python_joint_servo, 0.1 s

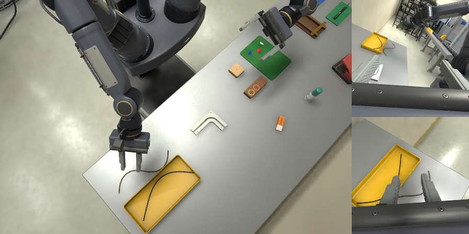R joints -8 10 -30 112 102 -30 86, 466 -478 1038, 46 -53 -71, -76 -65 0, 38. L joints 8 32 -3 96 62 89 72, 457 84 1114, -10 -99 -7, -93 7 37, 110. Torso joints 517. Camera 621 -423 1814, -22 20 -96, 69 72 -1
right.servo_j([-0.139, 0.172, -0.520, 1.950, 1.782, -0.518, 1.508])
right.gripper.move(0.038)
left.servo_j([0.138, 0.557, -0.057, 1.678, 1.090, 1.546, 1.262])
left.gripper.move(0.110)
torso.move(0.517)

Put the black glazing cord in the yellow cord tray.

right.servo_j([-0.146, 0.128, -0.507, 1.970, 1.810, -0.536, 1.451])
left.servo_j([0.138, 0.558, -0.057, 1.678, 1.090, 1.545, 1.262])
